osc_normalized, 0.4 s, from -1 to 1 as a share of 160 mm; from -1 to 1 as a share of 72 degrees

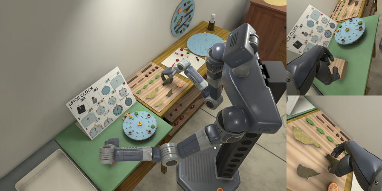R 354 -392 73, 0 1 -100, 84 -55 0, 33, tips 15 23 124, 23 71 125, 7 71 125, -10 40 66, -21 39 59. L 616 219 157, 0 0 -100, -14 99 0, 9, tips 17 -30 106, 18 -64 108, 7 -44 74, -10 -40 66, -21 -39 60. Base. Camera 353 738 1296, 11 -62 -77, -99 -9 -7

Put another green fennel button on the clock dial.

[-0.236, -0.544, -0.035, 0.000, 0.000, 0.000, 0.32, 0.000, 0.000, 0.000, 0.000, 0.000, 0.000, 0.000, 0.000, 0.000, 0.000, 0.000, 0.000, 0.000, 0.000, 0.000, 0.001, -0.002, 0.000, 0.000, 0.000, 0.000, 0.81, 0.000, 0.000, 0.000, 0.000, 0.000, 0.000, 0.000, 0.000, 0.000, 0.000, 0.000, 0.000, 0.000, 0.000, 0.000, 0.000, 0.000, 0.000]
